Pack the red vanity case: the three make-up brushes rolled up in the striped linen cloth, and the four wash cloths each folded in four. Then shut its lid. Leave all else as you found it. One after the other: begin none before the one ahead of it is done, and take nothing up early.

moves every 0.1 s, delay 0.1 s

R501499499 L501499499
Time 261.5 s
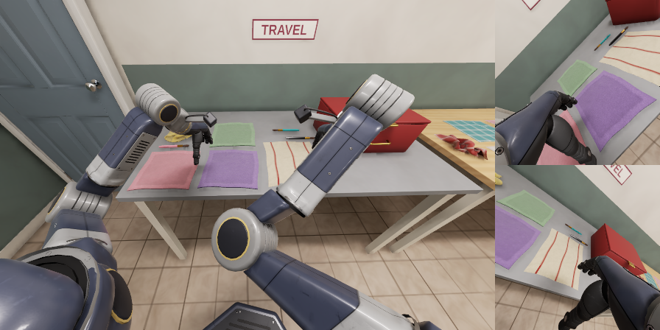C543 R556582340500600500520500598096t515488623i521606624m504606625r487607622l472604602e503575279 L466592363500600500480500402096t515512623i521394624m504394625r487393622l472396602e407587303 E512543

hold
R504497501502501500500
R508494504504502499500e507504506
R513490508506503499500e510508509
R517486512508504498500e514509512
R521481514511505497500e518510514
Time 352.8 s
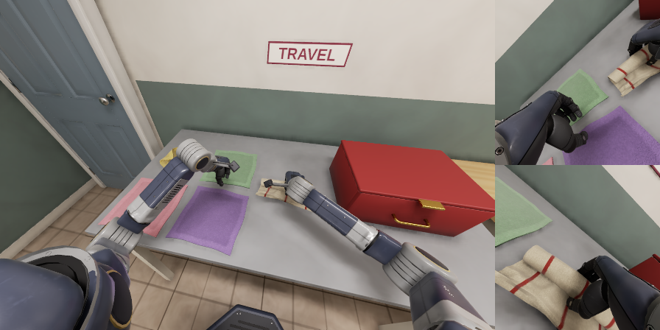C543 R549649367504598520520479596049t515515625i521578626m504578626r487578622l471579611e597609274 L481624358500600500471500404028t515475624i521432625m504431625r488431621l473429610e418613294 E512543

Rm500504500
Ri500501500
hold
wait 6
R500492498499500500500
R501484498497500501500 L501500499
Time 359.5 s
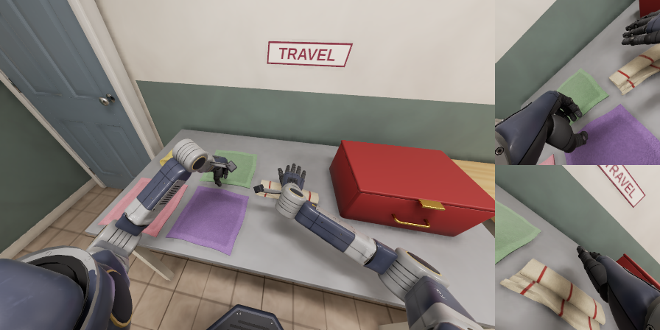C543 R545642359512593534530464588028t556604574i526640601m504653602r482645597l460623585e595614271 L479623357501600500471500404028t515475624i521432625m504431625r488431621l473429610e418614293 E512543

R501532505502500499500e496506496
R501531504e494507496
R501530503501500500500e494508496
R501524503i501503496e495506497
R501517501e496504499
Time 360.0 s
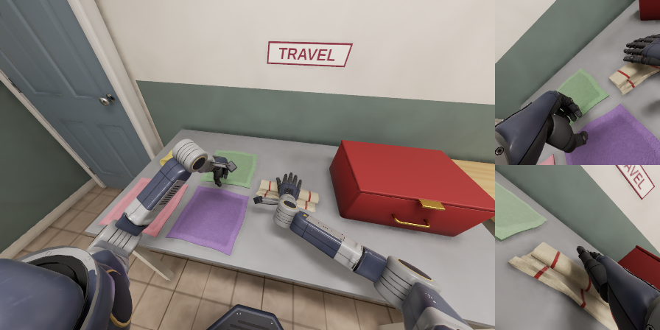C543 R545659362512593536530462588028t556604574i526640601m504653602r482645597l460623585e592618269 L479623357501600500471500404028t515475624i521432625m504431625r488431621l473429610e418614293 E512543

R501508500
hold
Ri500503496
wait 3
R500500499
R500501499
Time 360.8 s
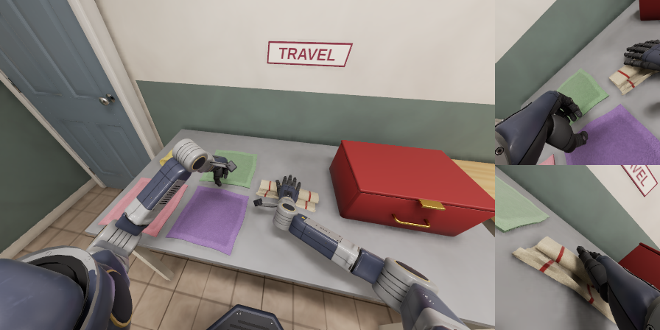C543 R545661362512593536530462588028t556604574i526640601m504653602r482645597l460623585e592618269 L479623357501600500471500404028t515475624i521432625m504431625r488431621l473429610e418614293 E512543

R500502498
R500503498
R500503499500501500500
R500502499
R500502499
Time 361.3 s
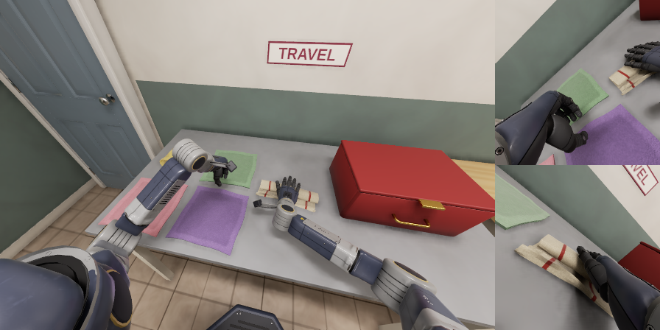C543 R545662362513593536530462587028t556604574i526640601m504653602r482645597l460623585e591618269 L479623357501600500471500404028t515475624i521432625m504431625r488431621l473429610e418614293 E512543

R500503499
R500502499
hold
R500499499500500501500
hold
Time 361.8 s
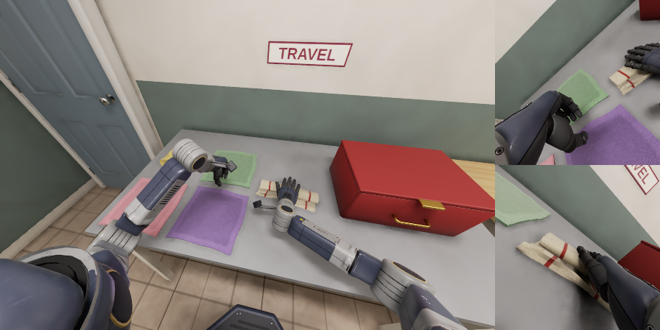C543 R545663362512593536531462587028t556604574i526640601m504653602r482645597l460623585e591619268 L479623357501600500471500404028t515475624i521432625m504431625r488431621l473429610e418614293 E512543

R501499499500500500500
hold
R500499498
R499499497
R499499495
R499499493
R498499492
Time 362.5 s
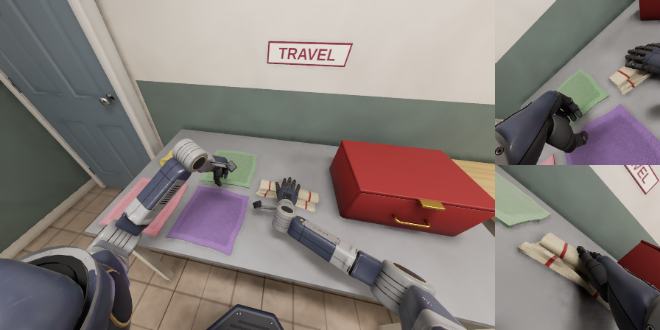C543 R545663360512593535531462587028t556604574i526640601m504653602r482645597l460623585e591620267 L479623357501600500471500404028t515475624i521432625m504431625r488431621l473429610e418614293 E512543

R497499492
R497500492
R498499492
R498499492
R498499492i501503496
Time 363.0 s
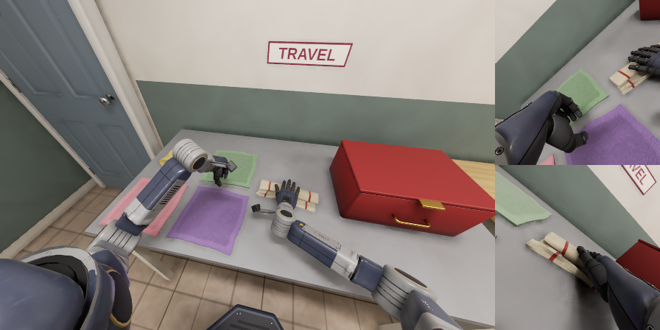C543 R543663356512593536531462587028t556604574i526641601m504653602r482645597l460623585e591621265 L479623357501600500471500404028t515475624i521432625m504431625r488431621l473429610e418614293 E512543

R498499492i500499500e502499499
R498499492i501503495
R498500492i500501498
R497500492499499500500i501505492
R498499493i500505492
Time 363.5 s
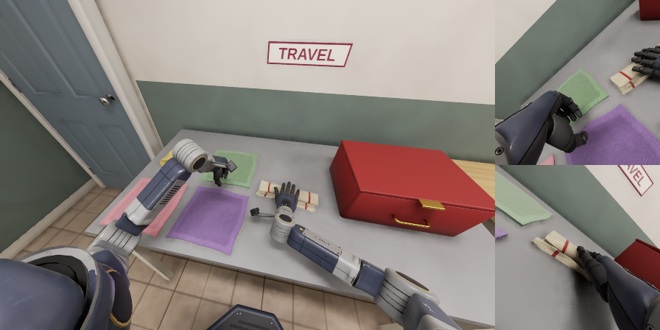C543 R542663352512593536530462587028t556604574i526641600m504653602r482645597l460623585e592622264 L479623357501600500471500404028t515475624i521432625m504431625r488431621l473429610e418614293 E512543

R499500494500500500500i500502495
Ri500500499
R500499498i500500499
Ri500501500
hold
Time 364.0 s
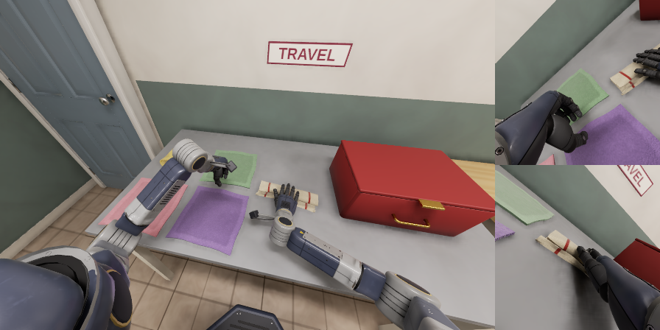C543 R541663350512593535530463588029t556604574i526643597m504653602r482645597l460623585e592622263 L479623357501600500471500404028t515475624i521432625m504431625r488431621l473429610e418614293 E512543

hold
Ri500500499
Ri500501498
R500500499i500501499
R500502499i500499501
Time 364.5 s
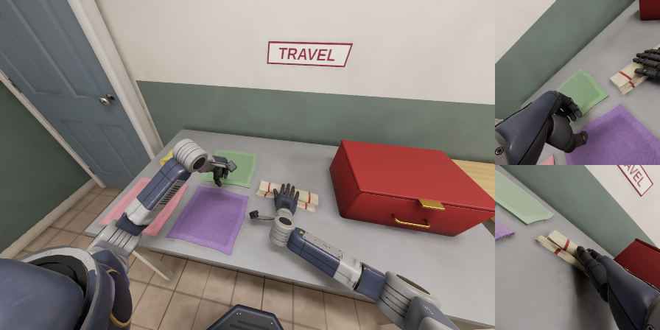C543 R541663351512593535530463588030t556604574i527644596m504653602r482645597l460623585e592622263 L479623357501600500471500404028t515475624i521432625m504431625r488431621l473429610e418614293 E512543

R500504498
R500505498
R500505498
hold
Rr500498502
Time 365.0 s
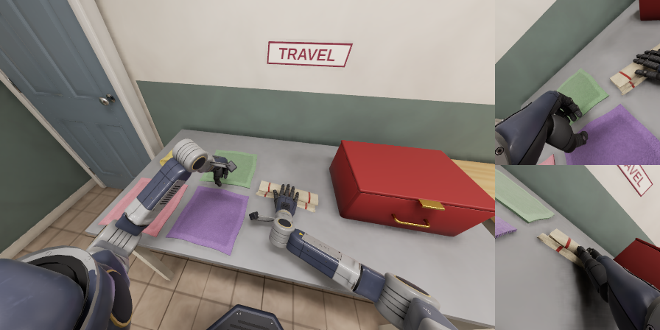C543 R541664350512592536530462587031t556604574i527645595m504654602r482646596l460623585e591623262 L479623357501600500471500404028t515475624i521432625m504431625r488431621l473429610e418614293 E512543

Rr500498503
Ri500497504m500499501
Rr500497504
hold
Ri500496505m500499501
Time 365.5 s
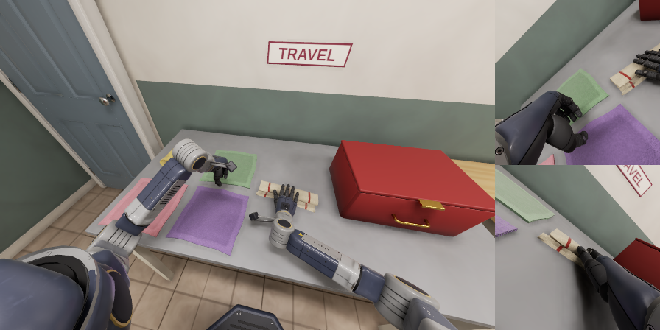C543 R541664351513592537530461587030t556604574i527645595m504654602r482646596l460623585e591623262 L479623357501600500471500404028t515475624i521432625m504431625r488431621l473429610e418614293 E512543

R500502498r501496504
R499502496
R499503494i501496505
R498503492i500496504
R497503491i500496504r500496504
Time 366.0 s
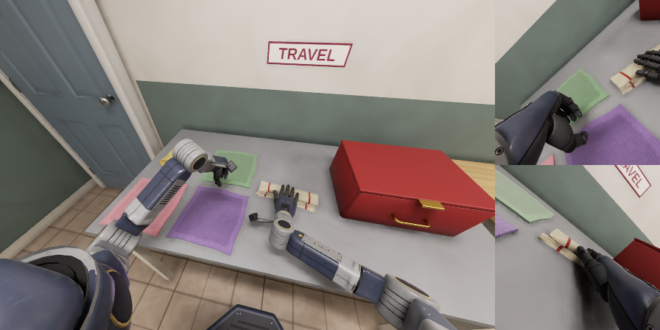C543 R541664349513592537530461587030t556604574i527645596m504653602r483646596l460623585e591624261 L479623357501600500471500404028t515475624i521432625m504431625r488431621l473429610e418614293 E512543

R497504491i500497503
R498504492497500501500i500495504
R498504492m500499501r500497504
R498504491e501500499
R498504491
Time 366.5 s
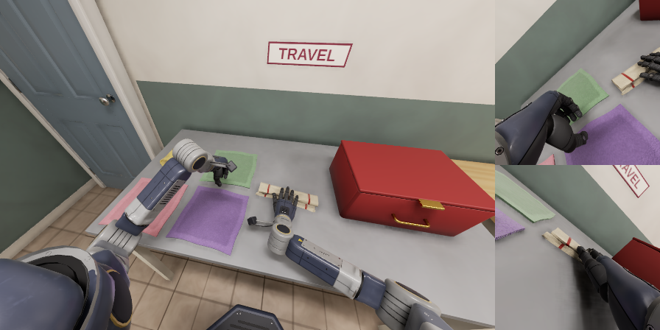C543 R540664346513592537530461587030t556604574i527642597m504655600r482644598l460623585e591625259 L479623357501600500471500404028t515475624i521432625m504431625r488431621l473429610e418614293 E512543

R498504491i500496505m500497504
R497504491i500497504
R497504491i500496505m500496505
R498505493497500501500i501497504
R499505495m500495505
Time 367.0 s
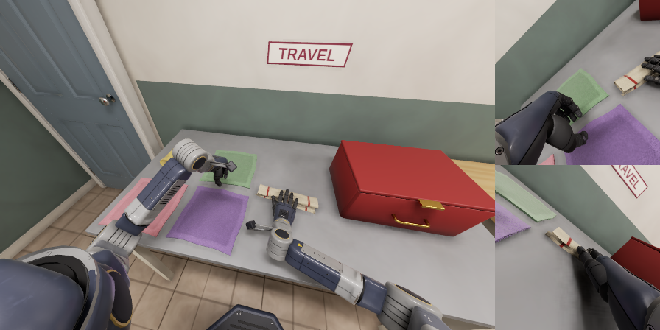C543 R538664342513592537530461587030t556604574i527643597m504656600r483645598l460623585e591625258 L479623357501600500471500404028t515475624i521432625m504431625r488431621l473429610e418614293 E512543

Rm500494506
Ri500496505
Rm500494507
Rm500494507
Rm500493508
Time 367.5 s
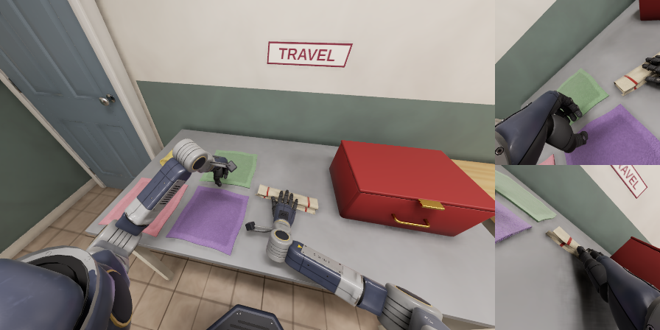C543 R538664342513592537530461587031t556604574i527644597m504655600r483645598l460623585e591625258 L479623357501600500471500404028t515475624i521432625m504431625r488431621l473429610e418614293 E512543

Rr500498502
R499505496i500495504m500493508
R498504493
R498504491m500493508r499498502
R498504490m500493508
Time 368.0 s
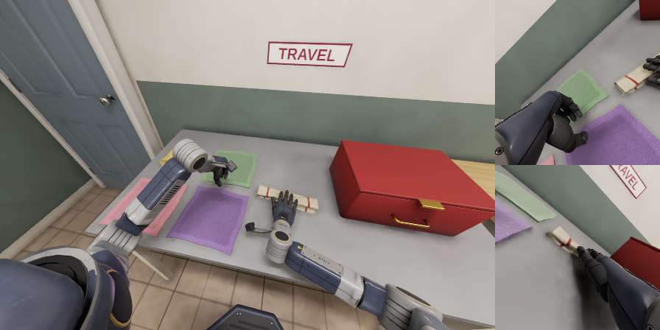C543 R538664340513592537530461587029t556604574i527643597m504654601r483644598l460623585e591626257 L479623357501600500471500404028t515475624i521432625m504431625r488431621l473429610e418614293 E512543

R497505490
R497505490m500493507
R498505490i500496505r500498502
R498505490
R497505490r500498503e501500499
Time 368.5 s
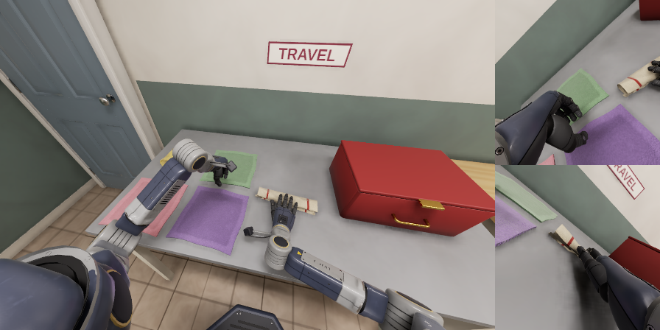C543 R537664336513592537530461587029t556604574i527643596m504652603r482645597l460623585e591627255 L479623357501600500471500404028t515475624i521432625m504431625r488431621l473429610e418614293 E512543

R497505490m501495505
R497505490
R497505490r500497504
R498505491
Rr500497503
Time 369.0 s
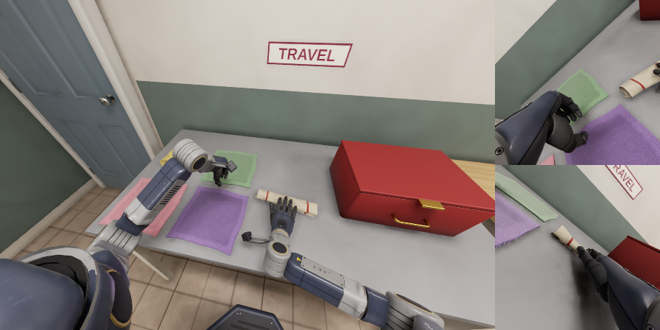C543 R535664332513592537530461587029t556604574i527643598m505654601r482646597l460623585e591627254 L479623357501600500471500404028t515475624i521432625m504431625r488431621l473429610e418614293 E512543

Ri499497503r499497503
Ri499498503m500494507
Rr499496503
Rr500496502
Ri500498502
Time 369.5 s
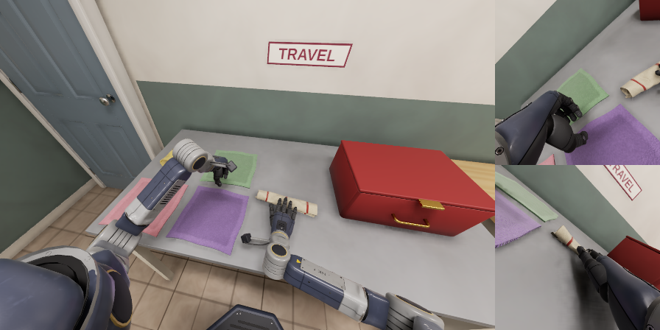C543 R535664332513592537530461587029t556604574i526643598m505654602r482644599l460623585e591627254 L479623357501600500471500404028t515475624i521432625m504431625r488431621l473429610e418614293 E512543

Rm500494507r499498499
Rr499500498
Ri500498502m500493507
Rm500493507
Rr500500501
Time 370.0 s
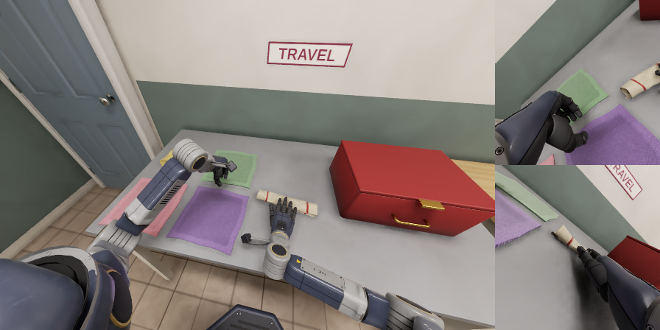C543 R535664331513592537530461587030t556604574i527644597m505655601r482644596l460623585e591627254 L479623357501600500471500404028t515475624i521432625m504431625r488431621l473429610e418614293 E512543

Rm500492508
Rr500500502
Rm500491509r500499502
Rr501498503
Rr501499502
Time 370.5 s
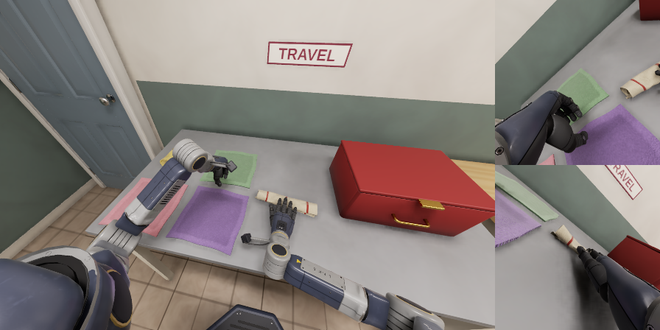C543 R535664331513592537530461587030t556604574i527644597m505654601r482644598l460623585e591627254 L479623357501600500471500404028t515475624i521432625m504431625r488431621l473429610e418614293 E512543

hold
hold
Rr500499501
Rm499491509
hold
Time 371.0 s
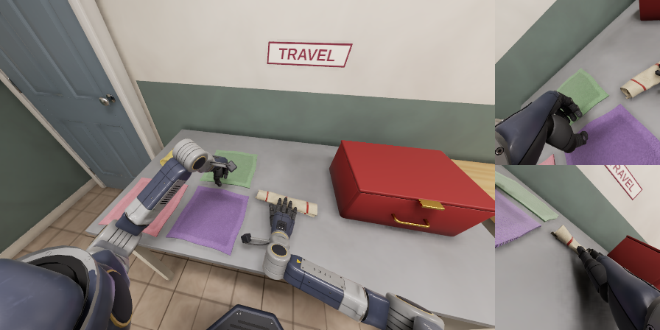C543 R535664331513592537530461587030t556604574i527643597m505654601r482644598l460623585e591627254 L479623357501600500471500404028t515475624i521432625m504431625r488431621l473429610e418614293 E512543

hold
hold
Rr500499500
Rm500492509r501500500
Rr501500500
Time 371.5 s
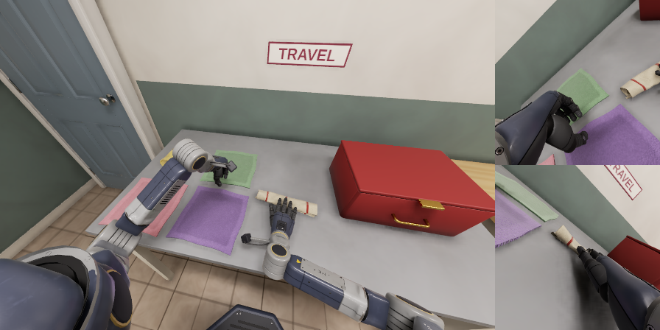C543 R535664331513592537530461587029t556604574i527643597m504653601r482644598l460623585e591627254 L479623357501600500471500404028t515475624i521432625m504431625r488431621l473429610e418614293 E512543

Rr500501500
Ri500498502
Rm500491510
Rr500500499
R500504496r500501498
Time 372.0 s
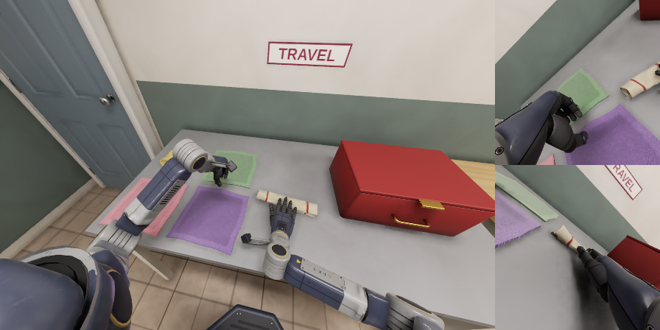C543 R535664331513592537530461587030t556604574i527643597m504654601r483645597l460623585e591627254 L479623357501600500471500404028t515475624i521432625m504431625r488431621l473429610e418614293 E512543

R499504493r500500499
R498504492m500491509r500500501
R498504492
R498504491
R498504491m500491508
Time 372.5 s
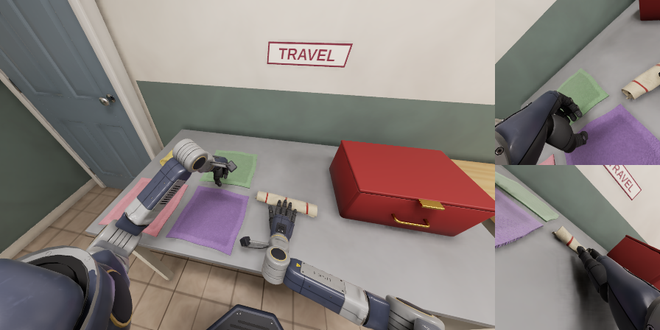C543 R534664328513592537530461587029t556604574i527644596m504652603r483646597l460623585e591628252 L479623357501600500471500404028t515475624i521432625m504431625r488431621l473429610e418614293 E512543

R498503492m500492507r500500499
R498503491
R499500492m500493507r500499500
R499496494
R500489495m500495506
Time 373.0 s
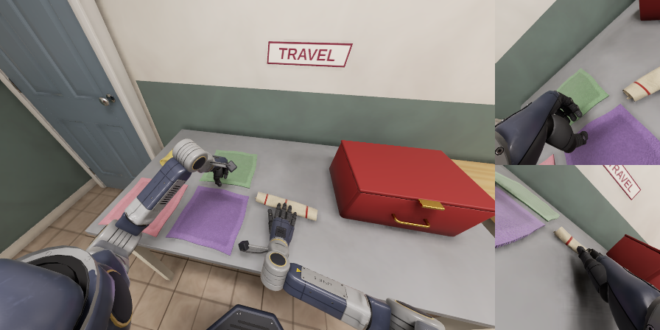C543 R533662325512593536530462588027t556604574i527642598m504650605r483645597l460623585e591628251 L479623357501600500471500404028t515475624i521432625m504431625r488431621l473429610e418614293 E512543

R501482496i500501500m500497504
R505472497i500502498m500501500e505495505
R508464497m500505494e507494507
R511459498i500502497e506494506
R513457498i500502497m500505495e505494506
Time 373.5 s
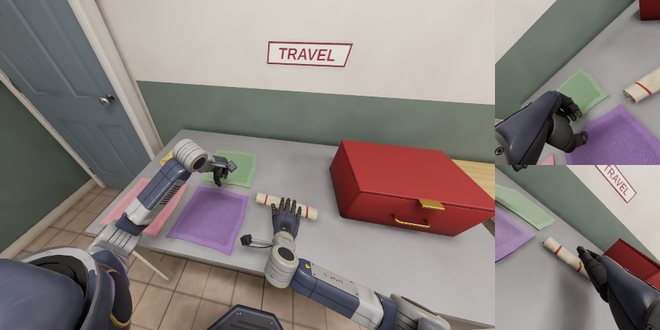C543 R536646323512593534530464588027t556604574i527641600m504651605r483645597l460623585e593626253 L479623357501600500471500404028t515475624i521432625m504431625r488431621l473429610e418614293 E512543

R513461497m500503497e505494506
R513469496e506495505
R508481497
R503493499
hold
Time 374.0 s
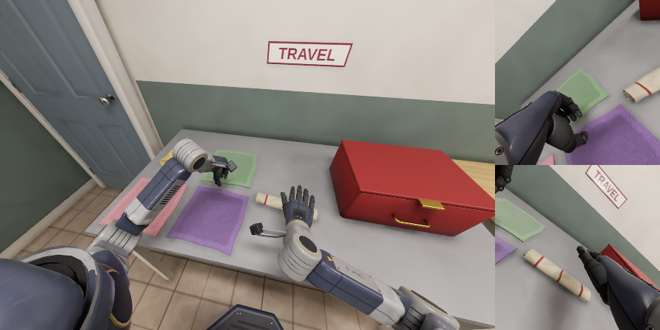C543 R541632322512593534530464588028t556604574i526641600m504653602r483645597l460623585e595624256 L479623357501600500471500404028t515475624i521432625m504431625r488431621l473429610e418614293 E512543

hold
hold
B499495500
B496485500
B493472500
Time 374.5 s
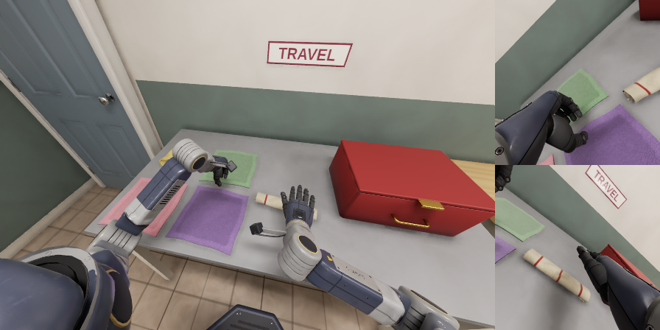C543 R542632322512593534530464588028t556604574i526641600m504653602r483645597l460623585e597624255 L480624357501600500471500404028t515475624i521432625m504431625r488431621l473429610e419614292 E512543

B491460499
B489451499
B487445499
B486441499
B486441499
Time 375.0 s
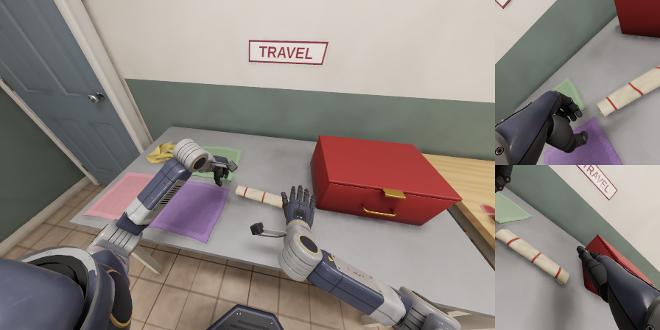C543 R541632322512593534530464588028t556604574i526641600m504653602r483645597l460623585e595624255 L479623357500600500471500404028t515475624i521432625m504431625r488431621l473429610e418614293 E512543

B486443500
R500500499 B488448500
B490455499
B492465499
B494476500
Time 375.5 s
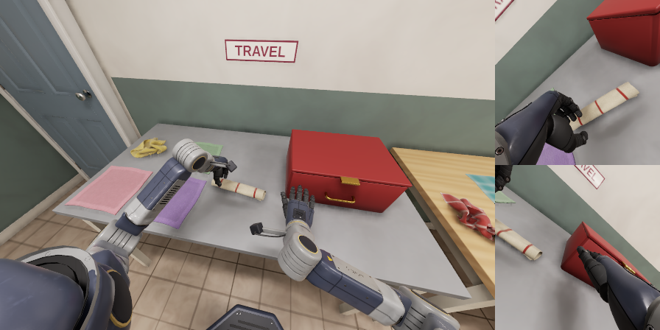C543 R541633323511593534530464588028t556604574i526641600m504653602r483645597l460623585e594624256 L478623357500600500471500404028t515475624i521432625m504431625r488431621l473429610e416614293 E512543

B497489500
hold
hold
hold
hold
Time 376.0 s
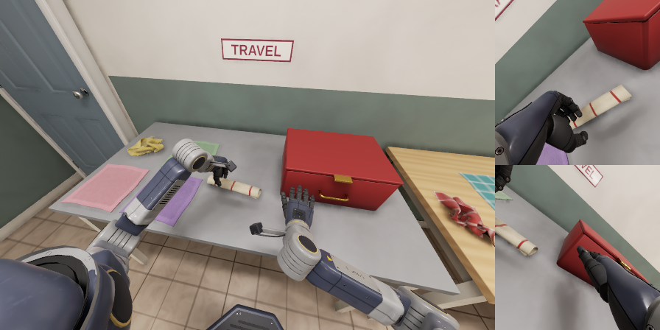C543 R541633322512593534530464588028t556604574i526641600m504653602r483645597l460623585e596624255 L479623357501600500471500404028t515475624i521432625m504431625r488431621l473429610e418614293 E512543

hold
hold
hold
hold
Rt501500500i500499500
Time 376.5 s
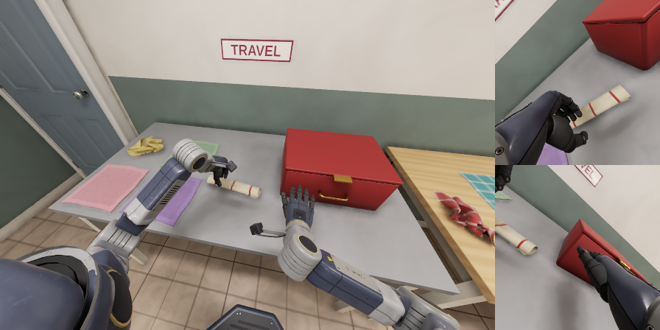C543 R541633322512593534530464588028t556604574i526641600m504653602r483645597l460623585e595624256 L479623357501600500471500404028t515475624i521432625m504431625r488431621l473429610e418614293 E512543

Rt514488507i499493507m500496504r500499501
Rt522461524i497482515m500484513r501493508l501498502
Rt509432541i496476517m500468520r503482516l505493508
Rt472411544i496476514m500466517r504476518l509486514
Rt442417528i498484508m500469511r504472516l510486514
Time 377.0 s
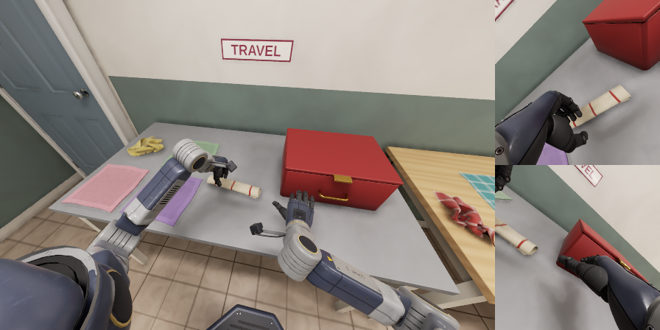C543 R541633322512593534530464588061t570543613i522613621m504625621r485629612l465617592e595624256 L479623357501600500471500404028t515475624i521432625m504431625r488431621l473429610e418614293 E512543

Rt447447511i499493503m500482504r502480510l507491508
Rt469473498r501487505l503496503
Rt488490497l501497502
R502498499501500500500t495505500i500494501m500493500r500491501l501493504 L498499499
R507493499503499499500t498515501i500488501m500488500r500487500l502489506 L492497498500499500500
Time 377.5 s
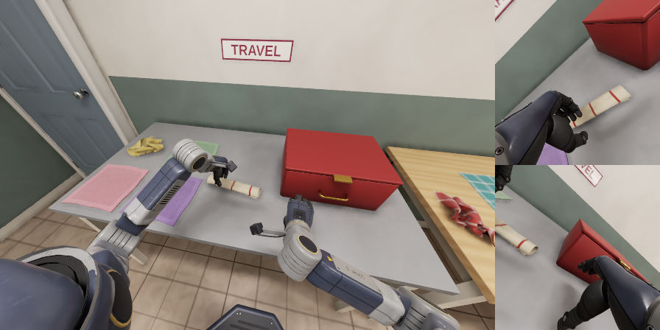C543 R541632322512593535530463588096t516490623i521604625m504606625r487606621l471604602e596624255 L479623357500600500471500404028t515475624i521432625m504431625r488431621l473429610e417614293 E512543

R514487500506498498500t499515501i500487501m500488500r500488500 L485494497500498500500
R521481501508498498500t500511500i500488500m500488500r500489500l501494503 L478492496500497500500
R525479502509498498500t500510500i500488500m500488500r500488500l500489503 L473491496500497500500
R527478503510497497500t500512500i500489500m500488500r500488500l500488503 L471491496500497500500
R527479504511497497500t500511500i500489500m500488500r500488500l500489502e530479479 L471491496500497501500
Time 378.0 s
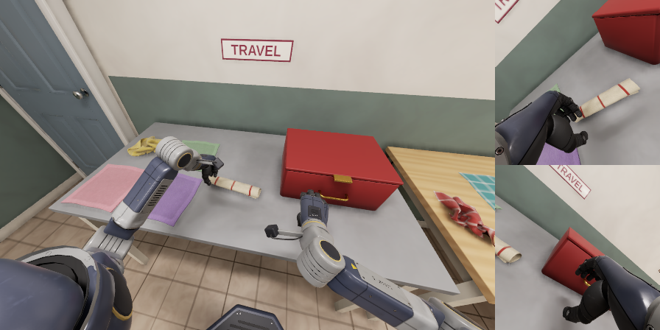C543 R553622324514586549524449583059t515510625i521584626m504586625r488586622l472588609e608618247 L466619356501600500476500403028t515475624i521432625m504431625r488431621l473429610e413614288 E512543

R527481504511498497500t500503500i500495500m500495500r500495500l500493501e528477477 L471491496500497501500
R528482504510498497500t500502500i500495500m500495500r500495500l500495500 L471492496500497500500
R528482504511498497500t500499500i500499500m499500500r500497500l500496500 L470492495e488497488
R528483505511498498500t500505499i500497499m500498499 L470493495e487496488
R529484506511498498500t500499500i500499500m499500500 L470492496
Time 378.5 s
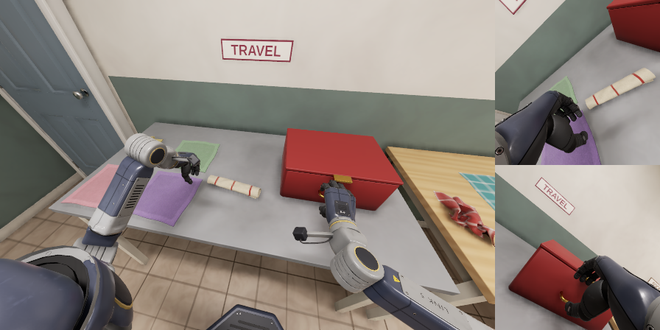C543 R568612328516574566518432571047t515516625i521577625m504579625r488578622l472579609e621606232 L449615354500600500480500402028t515475624i521432625m504431625r488431621l473429610e406613281 E512543

R530485506511498497500t500505499i500496500m500498500 L470493496
R530486507511498497500t500499500i500501500m500501500 L469493495
R529488507510498498500t500501500i500501500m500498500 L471494495
R522491505508498499500t500499500e499495481 L478495496
R514494503505499499500 L486497498
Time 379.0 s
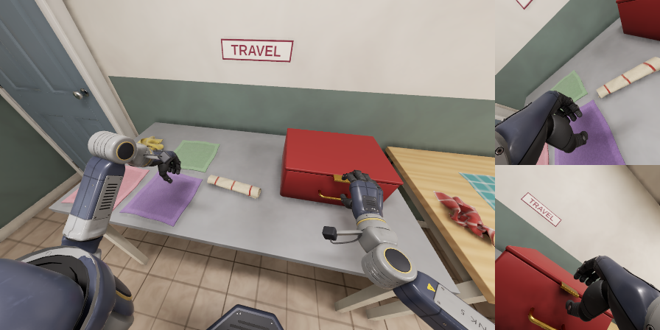C543 R584605332516559579512420558044t515518624i521576625m504577625r488577622l472579609e623600216 L434612352500600500480500402028t515475624i521432625m504431625r488431621l473429610e402612276 E512543

R507497501503500499500 L494498499
L498499499
hold
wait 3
L501499499
hold
